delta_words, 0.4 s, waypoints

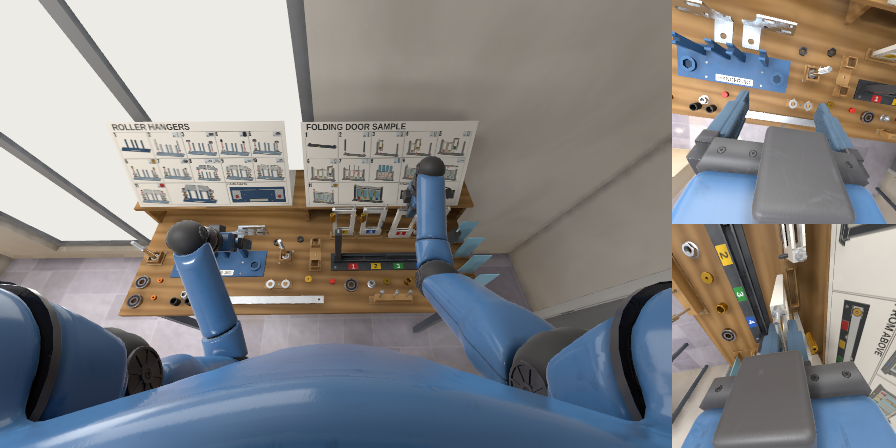R 272 729 506, 0 100 3, -1 -3 100, 14. L -320 663 338, 0 92 39, 100 0 0, 94. Base. Head 0 58. Camera 956, 0 85 53, 100 0 0

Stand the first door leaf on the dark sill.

R left 37 up 3 near 31 tipnear 1 close 14 L near 1 tipaway 0 B500500500 E498501
